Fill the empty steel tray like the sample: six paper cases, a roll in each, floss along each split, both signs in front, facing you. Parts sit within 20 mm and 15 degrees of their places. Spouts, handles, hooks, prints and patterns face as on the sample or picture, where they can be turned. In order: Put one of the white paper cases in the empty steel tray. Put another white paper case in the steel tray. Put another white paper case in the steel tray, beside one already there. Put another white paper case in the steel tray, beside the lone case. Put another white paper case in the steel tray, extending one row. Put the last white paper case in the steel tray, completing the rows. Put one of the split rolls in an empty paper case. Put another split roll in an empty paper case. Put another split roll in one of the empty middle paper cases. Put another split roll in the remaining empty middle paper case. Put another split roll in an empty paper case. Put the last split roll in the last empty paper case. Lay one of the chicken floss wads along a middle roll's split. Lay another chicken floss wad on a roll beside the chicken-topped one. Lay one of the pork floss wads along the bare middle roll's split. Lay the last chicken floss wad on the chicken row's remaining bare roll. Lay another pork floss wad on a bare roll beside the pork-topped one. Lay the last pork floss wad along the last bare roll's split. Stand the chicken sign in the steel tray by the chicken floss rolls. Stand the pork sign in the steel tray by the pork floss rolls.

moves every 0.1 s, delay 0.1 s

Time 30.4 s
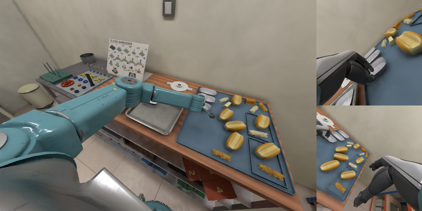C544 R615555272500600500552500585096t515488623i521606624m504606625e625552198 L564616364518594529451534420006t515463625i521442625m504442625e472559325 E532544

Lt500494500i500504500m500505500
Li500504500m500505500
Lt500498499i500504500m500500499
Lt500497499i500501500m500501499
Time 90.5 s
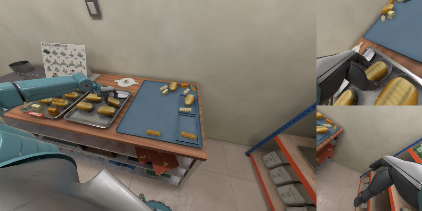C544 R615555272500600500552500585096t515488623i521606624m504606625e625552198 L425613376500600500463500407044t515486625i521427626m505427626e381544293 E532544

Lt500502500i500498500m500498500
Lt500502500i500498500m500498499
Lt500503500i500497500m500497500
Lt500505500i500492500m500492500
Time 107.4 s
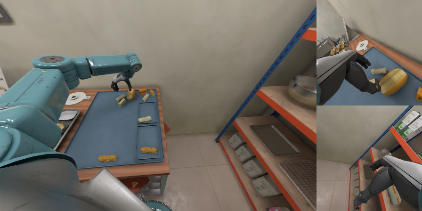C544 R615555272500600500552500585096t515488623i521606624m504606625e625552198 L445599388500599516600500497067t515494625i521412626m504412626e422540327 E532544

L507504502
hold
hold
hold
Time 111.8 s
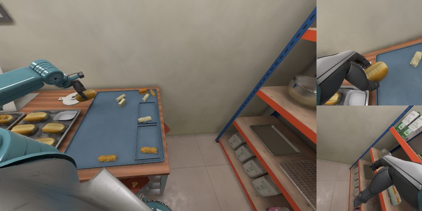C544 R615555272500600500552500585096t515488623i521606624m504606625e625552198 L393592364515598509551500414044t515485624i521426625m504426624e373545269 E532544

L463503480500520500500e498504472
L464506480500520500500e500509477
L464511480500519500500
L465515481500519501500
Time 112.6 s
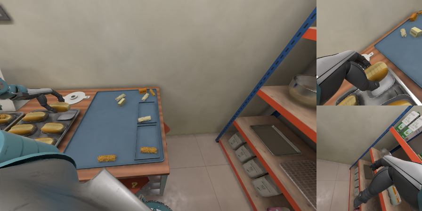C544 R614554272500600500552500585096t515488623i521606624m504606625e625551199 L364599347518598500500500400044t515485624i521426625m504426624e372551255 E532544

L500500499500501501500
hold
L500500500
hold
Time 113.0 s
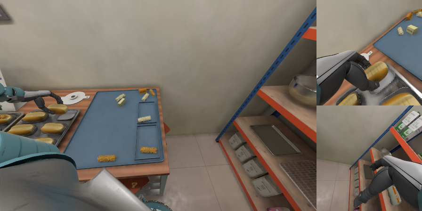C544 R614554272500600500552500585096t515488623i521606624m504606625e625551199 L363600347517598499497500400044t515485624i521426625m504426624e372551255 E532544

L500506501500497500500
L500516503500492500500
L500524503500492500500
L499526502500495500500
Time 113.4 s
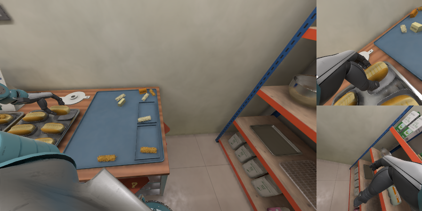C544 R614554272500600500552500585096t515488623i521606624m504606625e625551199 L363604347517598500504500400044t515485624i521426625m504426624e373552254 E532544

L499520498500501500500
L500510493500507500500
L500502489500510500500
L500499488500511500500
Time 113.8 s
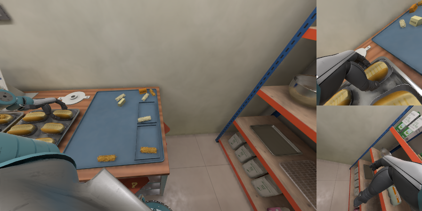C544 R614554272500600500552500585096t515488623i521606624m504606625e625551199 L363611346518598500500500400044t515485624i521426625m504426624e373554254 E532544

L500500492500509500500
L499503497500504500500
Lt500497500i500502500m500501500
L499502500t499500500i500501500m500501500
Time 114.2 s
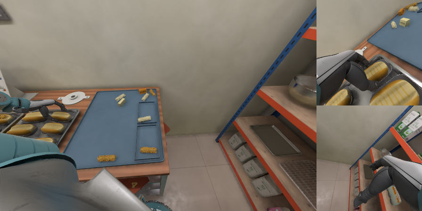C544 R614554272500600500552500585096t515488623i521606624m504606625e625551199 L362612343517598498490500401044t515485624i521426625m504426624e373556254 E532544

L500501500t500501500i500499500m500499500
Lt500502500i500498500m500498500
Lt500502500i500497500m500497500
L500500500t500503500i500497500m500497500
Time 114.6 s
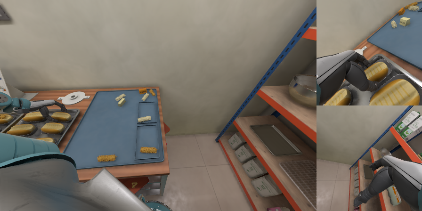C544 R614554272500600500552500585096t515488623i521606624m504606625e625551199 L362612343517598498490500400048t515487624i521424625m504424625e373556254 E532544

Lt500504500i500494500m500494500
Lt500502500
hold
Lm500498501
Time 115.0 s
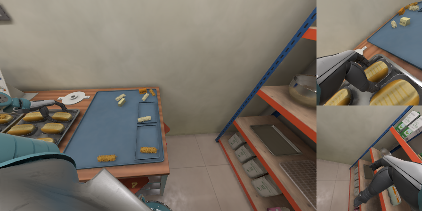C544 R614554272500600500552500585096t515488623i521606624m504606625e625551199 L362612343517598498490500400057t515490624i521418625m504418625e373556254 E532544

hold
hold
hold
L500486500t500501500i500498500m500498500
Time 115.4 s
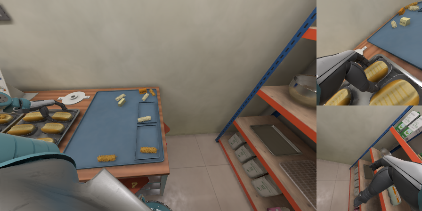C544 R614554272500600500552500585096t515488623i521606624m504606625e625551199 L362612343517598498490500400058t515490624i521417625m504417625e373556254 E532544

L503471501500498500500t500497500i500503500m500503500
L516463505500495501500t500491500i500509500m500509500
L529464511500491501500t500498500i500501500m500501500e497480495
L541476516500487501500t500494500i500503500m500501500e498482498
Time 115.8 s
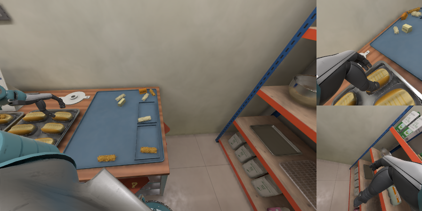C544 R614554272500600500552500585096t515488623i521606624m504606625e625551199 L366600345516599499495500400048t515485625i521422625m504422626e373551252 E532544

L548488518500484502500t500497500i500504500m500505500e498482506
L553496519500483502500t500496500i500505500m500505500e498484513
L554498520500483502500t500496500i500505500m500506500e499490524
L553500520500483501500t500498500i500501500m500501500e501496533
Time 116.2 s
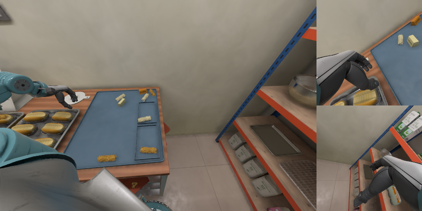C544 R614555272500600500552500585096t515488623i521606624m504606625e625552199 L387596352513599502517500402041t515482625i521426625m504425626e372544254 E532544

L552500520500482501500t500495499i500503499m500502499e504498542
L552500520499482502500t500500499i500501500m500501500e508499551
L552500520499482502500t500496500i500503500m500502500
L552500521499483502500t500500501i500500501m500501500
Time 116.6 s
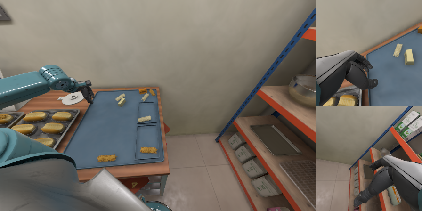C544 R614554272500600500552500585096t515488623i521606624m504606625e625551199 L408596361509600504541499409036t515479624i521428625m504428625e373543272 E532544

L553500520499483502500t500497500i500501500
L552500520499483502500t500501500i500499500
L552500520499483501500
L553500520499483501500
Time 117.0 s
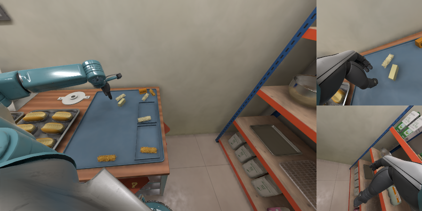C544 R614554272500600500552500585096t515488623i521606624m504606625e625551199 L433596370505600504565500424034t515478624i521429625m504429625e389540304 E532544

L553500520498483502500
L553499520498483502500e559495545
L553500520499483501500e564496539
L552502520499483501500e567499532
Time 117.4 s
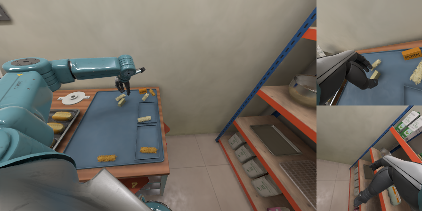C544 R614554272500600500552500585096t515488623i521606624m504606625e625551199 L452596378502600502580499440035t515478624i521428625m504429625e407539320 E532544

L549507518498485501500
L542511515499487501500
L533513512499490501500
L518510507500494500500
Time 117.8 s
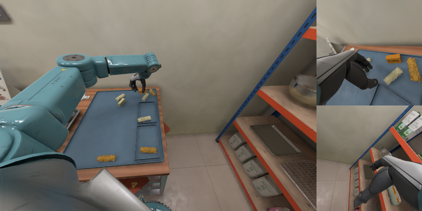C544 R614554271500600500552500585096t515488623i521606624m504606625e625551199 L471599384500600500591500458035t515478624i521428625m504429625e433540331 E532544

L506504503
hold
L500499500500501500500
hold
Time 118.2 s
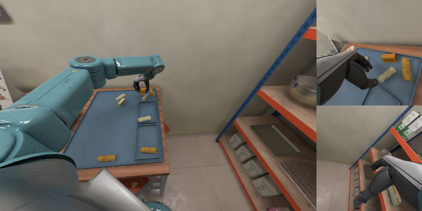C544 R614554272500600500552500585096t515488623i521606624m504606625e625551199 L474600386501600500592500462035t515478624i521428625m504429625e441542332 E532544

hold
L503507509
L507515518500501500500
L507525516
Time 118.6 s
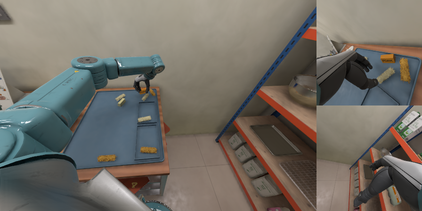C544 R614554272500600500552500585096t515488623i521606624m504606625e625551199 L475602388500600500592500461035t515478624i521428625m504429625e442543332 E532544

L504531509t500498500i500503500m500502500
L501529503t500495500i500505500m500505500
L501522501i500505500
L500512500t500496500i500505500m500505500
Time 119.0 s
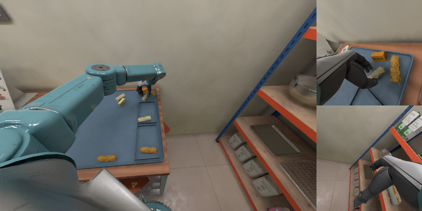C544 R614554271500600500552500585096t515488623i521606624m504606625e625551199 L477615392500600500592500460027t515474624i521433625m504433625e450550331 E532544

Lt500496500i500505500m500505500
L500500500t500496500i500505500m500505500
Lt500496500i500505500m500505500
Lt500499500i500501500m499500500
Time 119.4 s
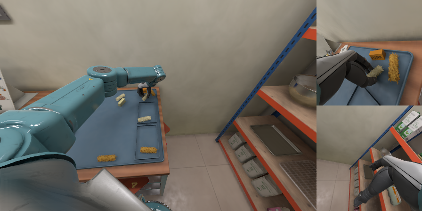C544 R614554272500600500552500585096t515488623i521606624m504606625e625551199 L477616392500600500592500460020t515472625i521437626m504437625e450550331 E532544

Lt500496499i500502499m500500499
hold
L500492500t500495499i500504499m500503499
L500478500m500503500e496485502
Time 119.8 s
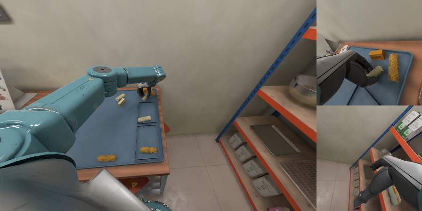C544 R614554271500600500552500585096t515488623i521606624m504606625e625551199 L477615392500600500592500460018t515471624i521438625m504437625e450550331 E532544

L494464497500501500500
L484456493500503501500
L473458488500505500500
L463465483500507500500
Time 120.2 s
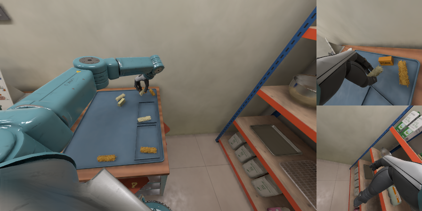C544 R614554271500600500552500585096t515488623i521606624m504606625e625551199 L472600390500600500591500457017t515471624i521439625m504438625e443543332 E532544

L456476479499509500500
L452486477499510500500
L450494477499510500500e441497475
L450498476499510500500e444498470
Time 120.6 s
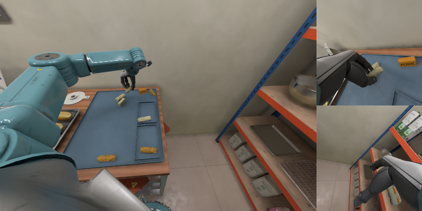C544 R614554271500600500552500585096t515488623i521606624m504606625e625551199 L451591380500600500583500444017t515471624i521439625m504438625e412538323 E532544

L450500476500510501500
L449500476500510501500
L449500477499510500500
L449500477499510500500
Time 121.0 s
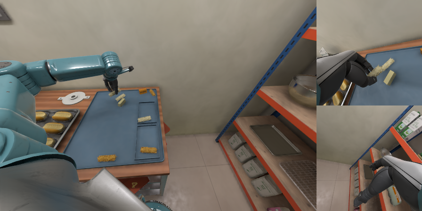C544 R614554272500600500552500585096t515488623i521606624m504606625e625551198 L430591370500600500574500433017t515471624i521439625m504438625e391539307 E532544

L449500476499510500500
L449500476500510500500e465509444
L449500476500510500500e472512442
L449501476500509500500e478510441
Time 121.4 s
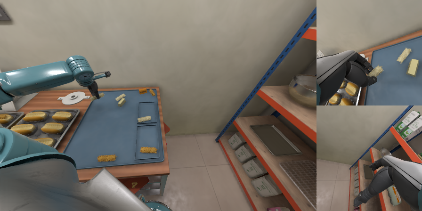C544 R614554272500600500552500585096t515488623i521606624m504606625e625551198 L411591361500600500564500423017t515471624i521439625m504438625e379541290 E532544

L449501476500510500500e484508441
L448500476500510500500
L448500476500510500500
L449499476500510500500
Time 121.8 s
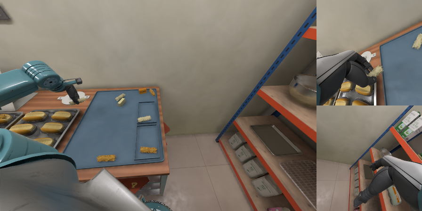C544 R614554271500600500552500585096t515488623i521606624m504606625e625551199 L387591349500600500551500414017t515471624i521439625m504438625e372545259 E532544

L449500476500510500500e501503458
L449500477500510501500e503504464
L449501476500510501500e504503470
L449500476500510501500e504502476
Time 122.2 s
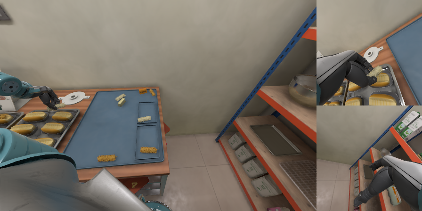C544 R614554272500600500552500585096t515488623i521606624m504606625e625551199 L365591339500600500538501408017t515471624i521439625m504438625e373546244 E532544

L449500476500511500500e504504482
L449500476500511500500e503505489
L450503477500510501500e501508498
L451508478499510501500
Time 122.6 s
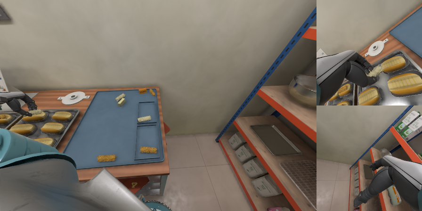C544 R614554271500600500552500585096t515488623i521606624m504606625e625551199 L344591329500600501524501403017t515471624i521439625m504438625e374548238 E532544

L457513480499509501500
L465516483500508501500
L476514488500505501500
L489507495500503500500
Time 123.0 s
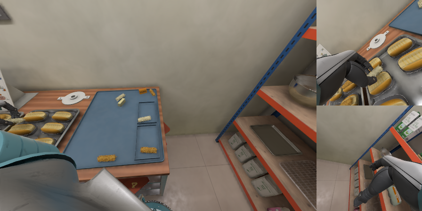C544 R614554272500600500552500585096t515488623i521606624m504606625e625551199 L330597322500600501514501401017t515471624i521439625m504438625e374552241 E532544

hold
L500500500
hold
L500502500
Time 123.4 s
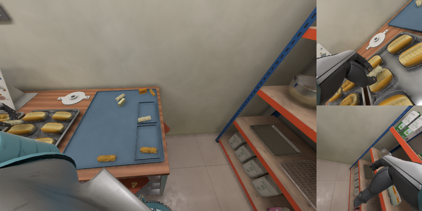C544 R614554271500600500552500585096t515488623i521606624m504606625e625551199 L328597322500600501512501401017t515471624i521439625m504438625e374553243 E532544

L500510501500501500500
L500519502500502500500
L500521502
L500518501t500497499i500502499
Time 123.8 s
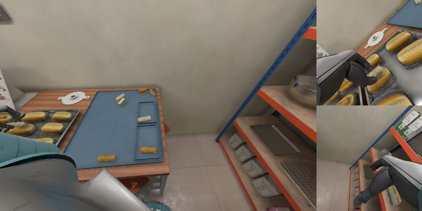C544 R614554272500600500552500585096t515488623i521606624m504606625e625551199 L328603322500600501511501401017t515471624i521439625m504438625e374555244 E532544

L500510500t500499500i500501500m500501500
L500504500t500501500i500499500m500499500
Lt500501500i500498500m500498500
Lt500502500i500498500m500497500
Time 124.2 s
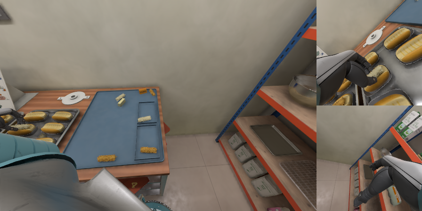C544 R614554272500600500552500585096t515488623i521606624m504606625e625551199 L328607322500600501510501401019t515472625i521438625m504438626e374557244 E532544

Lt500502500i500497500m500497500
Lt500503500i500497500m500496500
Lt500501500
hold
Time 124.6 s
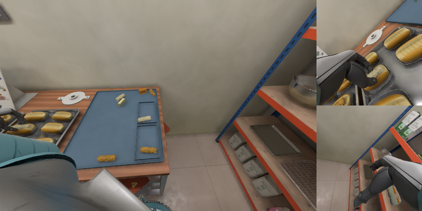C544 R614554272500600500552500585096t515488623i521606624m504606625e625551199 L328606322500600501510501401025t515474625i521434625m504434625e374557244 E532544

Lm500498500
hold
hold
Li500499500
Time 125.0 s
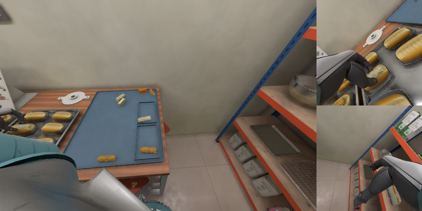C544 R614554272500600500552500585096t515488623i521606624m504606625e625551199 L328606322500600501510501401027t515474625i521434625m504432625e375557244 E532544

L501492500t500504500i500494500m500496500
L501478501
L510472506500498500500
L525476515499494500500
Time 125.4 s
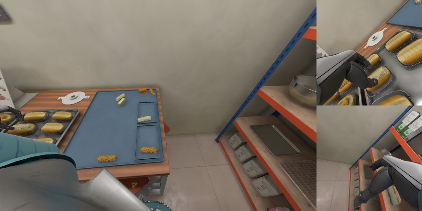C544 R614554272500600500552500585096t515488623i521606624m504606625e625551199 L330599324500600501511501401035t515478625i521428625m504428625e374554243 E532544

L538485523500491500500
L544493528500490500500
L546498529500489500500e498491504
L546500529500489500500e497493512
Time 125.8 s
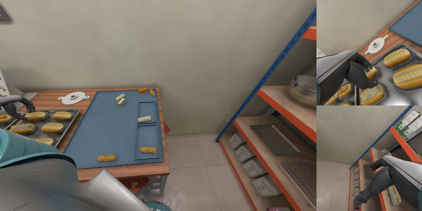C544 R614554272500600500552500585096t515488623i521606624m504606625e625551199 L347595334499600500525500403035t515478625i521428625m504428625e373548242 E532544

L546500529500489499500e497495516
L546500529500489499500e497497521
L546500529501489499500
L546500529501489500500
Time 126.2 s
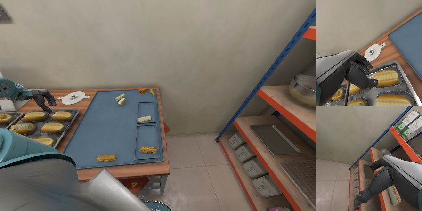C544 R614554271500600500552500585096t515488623i521606624m504606625e625551199 L366595346499600500540500408035t515478625i521428625m504428625e372546251 E532544

L546500529500488500500
L546500529500488499500e502497544
L546500529500489499500e505499546
L546500529500489500500e509497550
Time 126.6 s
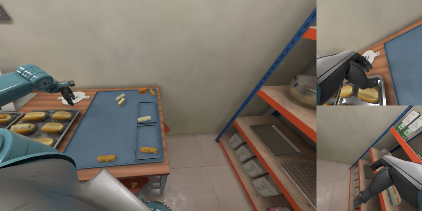C544 R614554272500600500552500585096t515488623i521606624m504606625e625551199 L386596359500600500555500416035t515478625i521428625m504428625e373545269 E532544

L546500528500489500500e514494553
L546500529500489500500e519492553
L546500529500489500500
L546500529500489499500
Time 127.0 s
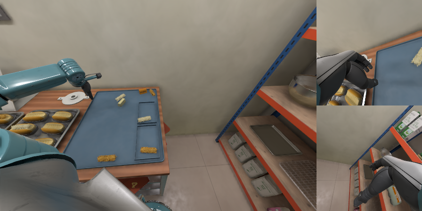C544 R614554272500600500552500585096t515488623i521606624m504606625e625551199 L405595371499600500567500426035t515478625i521428625m504428625e380542292 E532544

L546502528500489499500
L545505527500489500500
L540509525500491500500
L533513521500493500500
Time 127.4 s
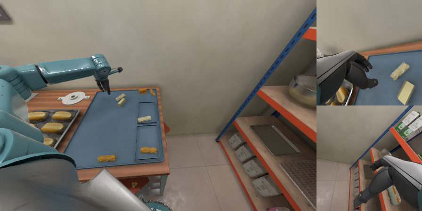C544 R614554272500600500552500585096t515488623i521606624m504606625e625551199 L423598382500600499578499437035t515478625i521428625m504428625e395539311 E532544

L522511513501495500500
L510506505
hold
hold
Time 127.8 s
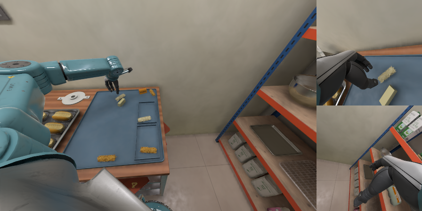C544 R614554272500600500552500585096t515488623i521606624m504606625e625551199 L429601386500600500581500441035t515478625i521428625m504428625e401540316 E532544

hold
L506507509
L510514516e519501514
L510525514e519503513
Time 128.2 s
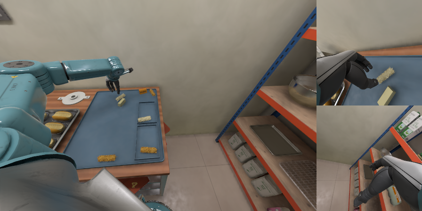C544 R614554272500600500552500585096t515488623i521606624m504606625e625551199 L431603388500600500581500441035t515478625i521428625m504428625e403540318 E532544

L505530508500500500500t500495500i500503500m500503500
L502529502t500493500i500505500m500505500
L500522501i500505500m500505500
L500512500t500494500i500505500m500505500
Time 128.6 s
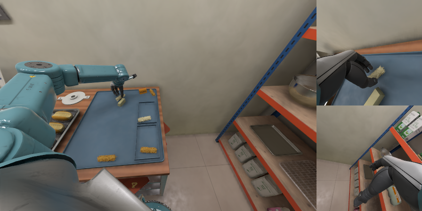C544 R614554271500600500552500585096t515488623i521606624m504606625e625551199 L433614391500600499581500441027t515473625i521431625m504432625e409542321 E532544

L500504500t500495500i500505500m500505500
Lt500496500i500505500m500505500
Lt500499500i500501500m500501500
Lt500495498i500502499
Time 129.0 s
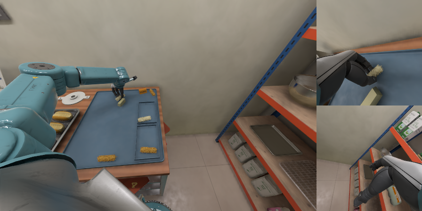C544 R614554272500600500552500585096t515488623i521606624m504606625e625551199 L433616391500600500581500441019t515470625i521436626m504436626e410543322 E532544

Lm500500499
Lt500494498i500504499m500503499
L500492500t500495499
L499478500
